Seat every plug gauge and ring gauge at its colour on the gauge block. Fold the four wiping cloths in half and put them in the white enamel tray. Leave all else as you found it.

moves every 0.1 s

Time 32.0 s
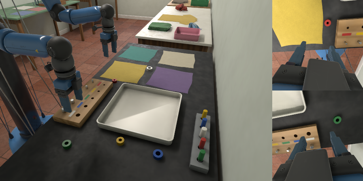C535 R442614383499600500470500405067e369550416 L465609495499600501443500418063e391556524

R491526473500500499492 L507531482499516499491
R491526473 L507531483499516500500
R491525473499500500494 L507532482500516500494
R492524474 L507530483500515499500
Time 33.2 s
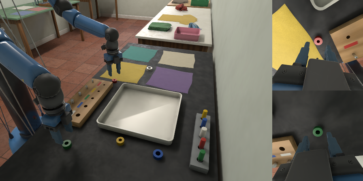C535 R435633363500600500470500405050e374541402 L471633482500600500415500447044e403548515

R500505500 L500505499
R500510500 L500509499
R500513500 L499513500
R499515500 L500515500
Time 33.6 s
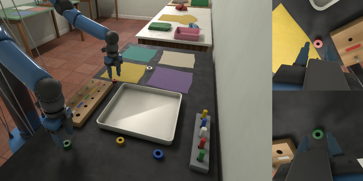C535 R435638363500600500470500405050e378537400 L471638482500600500415500447044e405546514

R499510500499500499500 L500517500
R500503500e505494497 L500518499
R499501501 L499514500
L499506500500499499500
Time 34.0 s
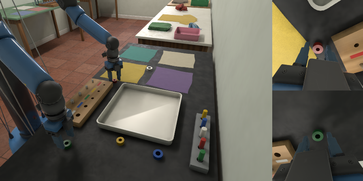C535 R435640363500600500470500405050e382531397 L471645481500600500415500447044e412539510

hold
hold
hold
hold
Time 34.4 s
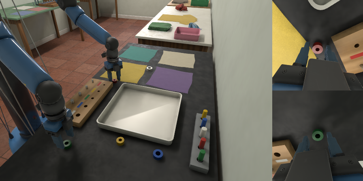C535 R435640363500600500470500405050e382532398 L470645481500600500416500446044e412540510

L500499500
Re492512505 Le495507503
Re487523509 L500499500e492513504
Re486526509 Le490518506
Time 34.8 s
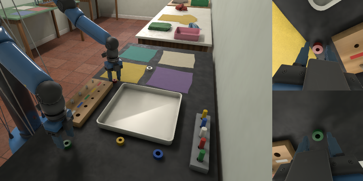C535 R435640363500600500470500405050e378537400 L471645481500600500416500446044e410543511

Re487527509 Le488522506
R499499501e487528508 L500499500e488525506
R500499500e488529508 Le489526506
Re490528506 Le490527506
